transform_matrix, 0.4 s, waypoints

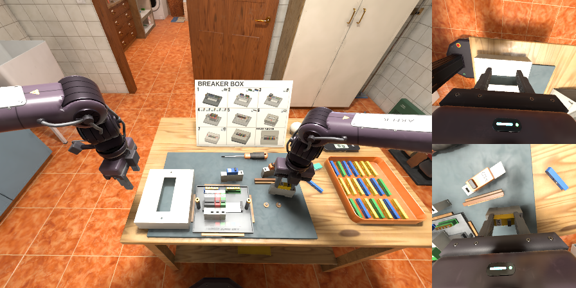R 464 -241 76, 0 0 -100, -18 -98 -1, 42. L 430 262 173, 0 0 -100, 100 -1 0, 54. Base. Camera 135 1 651, 67 1 -74, 1 -100 0
right matrix: 0.984 -0.180 0.003 0.464 -0.180 -0.984 0.005 -0.241 0.002 -0.005 -1.000 0.076; gripper: 0.042
left matrix: 0.009 1.000 0.000 0.430 1.000 -0.009 -0.003 0.262 -0.003 0.000 -1.000 0.173; gripper: 0.054
base: 0.000 0.000 0.000

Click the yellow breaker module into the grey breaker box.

right matrix: 0.983 -0.183 0.002 0.464 -0.183 -0.983 0.007 -0.240 0.001 -0.008 -1.000 0.079; gripper: 0.032
left matrix: 0.009 1.000 0.000 0.429 1.000 -0.009 -0.003 0.262 -0.003 0.000 -1.000 0.173
